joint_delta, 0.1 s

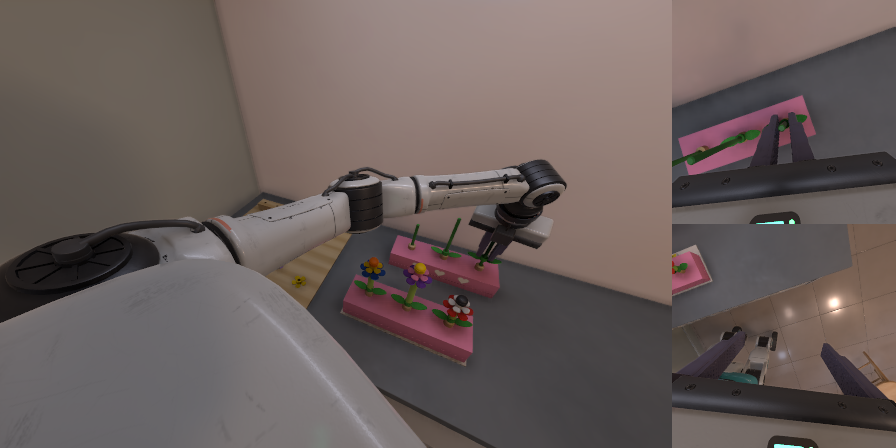R joints -29 130 54 112 128 -92 51, 366 -246 339, 0 0 -100, 0 -100 0, 128. L joints 76 13 -70 54 53 -83 52, 684 148 109, 33 8 -94, 25 -97 0, 16. Torso joints 392. Base. Head 51 40. Camera 124 66 551, 48 60 -64, 78 -63 0

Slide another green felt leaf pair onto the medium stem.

L486497498492491516500498 B500500500
